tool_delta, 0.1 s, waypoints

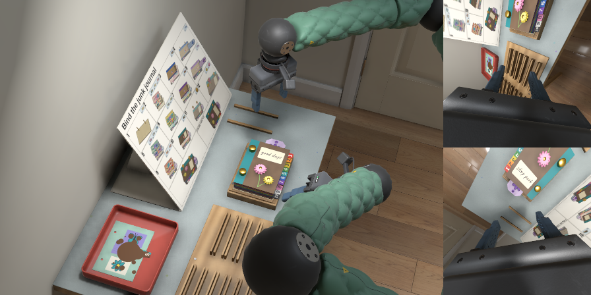R 160 1359 1261, 0 100 -1, -82 -1 -57, 76. L 210 1391 963, -67 71 23, 67 71 -23, 50. Base. Camera 1524, 2 78 63, 100 -3 0

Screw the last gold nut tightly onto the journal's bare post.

R490480478501500453504 L499500500501500500500 B500500500
